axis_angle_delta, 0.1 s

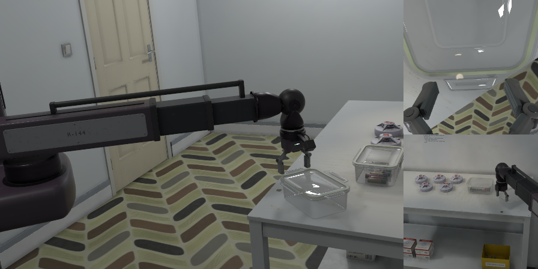R 732 -136 64, 0 0 -100, -100 -6 0, 70. Camera 171 -1274 579, 25 92 -29, 95 -29 -10

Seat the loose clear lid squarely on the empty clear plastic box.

position: 0.0 0.0 0.9
